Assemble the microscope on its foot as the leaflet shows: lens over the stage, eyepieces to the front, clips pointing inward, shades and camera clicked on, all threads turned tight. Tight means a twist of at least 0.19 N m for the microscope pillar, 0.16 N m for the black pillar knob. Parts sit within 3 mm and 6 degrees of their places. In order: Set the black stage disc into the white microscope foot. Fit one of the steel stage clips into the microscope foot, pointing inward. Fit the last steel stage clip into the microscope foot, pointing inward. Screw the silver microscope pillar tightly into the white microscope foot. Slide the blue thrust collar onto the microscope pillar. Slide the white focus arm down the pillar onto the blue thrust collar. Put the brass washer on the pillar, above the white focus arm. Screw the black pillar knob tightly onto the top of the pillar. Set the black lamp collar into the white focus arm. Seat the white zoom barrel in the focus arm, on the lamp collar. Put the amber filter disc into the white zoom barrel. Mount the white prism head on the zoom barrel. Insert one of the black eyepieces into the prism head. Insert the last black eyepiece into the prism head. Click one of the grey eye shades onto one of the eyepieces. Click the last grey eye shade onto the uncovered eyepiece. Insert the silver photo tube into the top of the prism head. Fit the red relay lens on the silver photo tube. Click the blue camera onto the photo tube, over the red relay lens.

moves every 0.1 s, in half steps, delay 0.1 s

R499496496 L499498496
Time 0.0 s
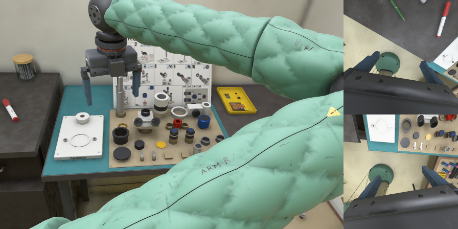C536 R474600402500600500589500545110e567537315 L355609401500600500589500545110e258583324

R499496496 L497496497
L495496495 B500500498
L490496494500498500500 B500500496
L488496493 B500500495
L484496494500498500500 B500500494
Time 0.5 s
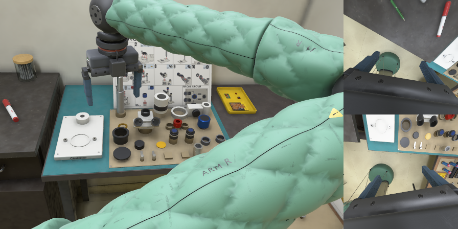C536 R476600401500600500590500544110e568537314 L355609401500600500589500545110e258583324

L480498493502496500500 B500500492
L477498489502496500500 B500500490
L472496488500496500500 B500500489
L470496489500494500500 B500500487
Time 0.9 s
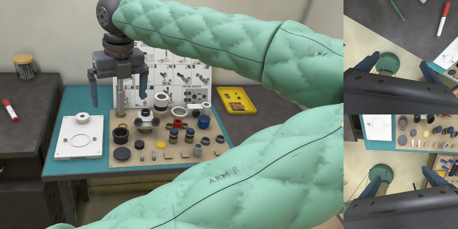C536 R480600399500600500591500542110e570537309 L355609401500600500589500545110e257583325

L468498487500494500500 B500500486
L463498484500494500500 B500500485
L459496485500494500500 B500500483
L457496484500494500500 B500500482
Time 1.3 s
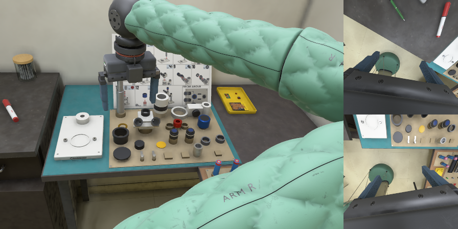C536 R487600396500600500593500538110e574537301 L355609401500600500589500545110e256584328

L455498482500492500500 B500500481
L455498482500492500500 B500500480
L453498483500492500500 B500500479
L450498481500492500500 B500500478
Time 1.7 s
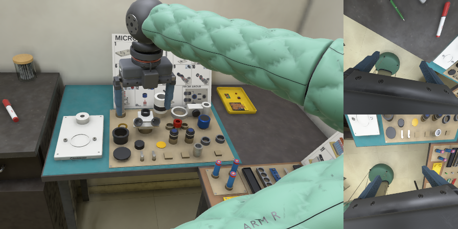C536 R497600390500600500595500532110e578537291 L355609401500600501589500545110e254585331

L448498480498492500500 B500500478
L446496482498490500500 B500500478
L446496480500490500500 B500500477
L443498479500492500500 B500500476
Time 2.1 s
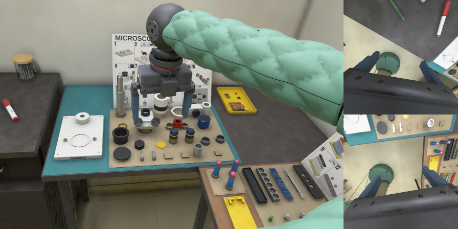C536 R508600383500600500597500526110e582537278 L355609401500600500589500545110e253586334

L444498481500492500500 B500500476
L444496481500490500500 B500500475
L446496480500490500500 B500500476
L444498481500490500500 B500500476
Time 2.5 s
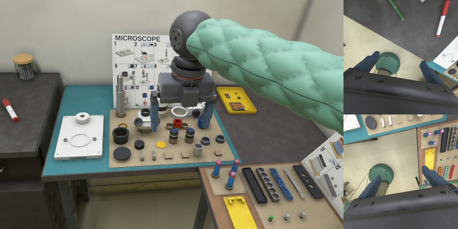C536 R518600376500600500598500519110e584537268 L356609401500600500590500544110e252587337

L444498481500492500500 B500500476
L446496480500492500500e465502467 B500500477
L446496480500490500500e468498469 B500500477
L446498482500490500500 B500500477
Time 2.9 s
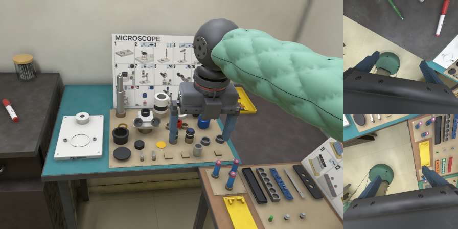C536 R529600367500600500599500511110e587537252 L356609401500600500590500544110e250587340

L448498482500492500500 B500500478
L451498483500492500500 B500500479
L453496485500492500500 B500500480
L455498484500494500500 B500500481
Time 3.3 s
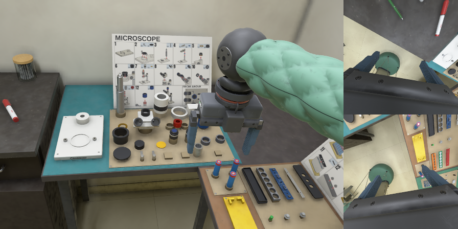C536 R537600359500600500600500505110e588537243 L357609401500600500590500544110e250588342

L455498484500494500500 B500500481
L459498485500492500500 B500500483
L462498487500494500500 B500500484
L464498488500494500500 B500500485
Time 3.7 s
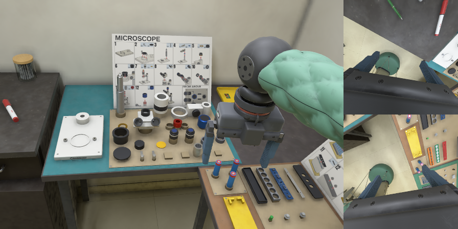C536 R545600350500600500600500499110e588537230 L357609401500600500590500544110e249589345

L469498489500494500500 B500500487
L471498491 B500500488
L475498492500496500500 B500500489
L479498491 B500500492
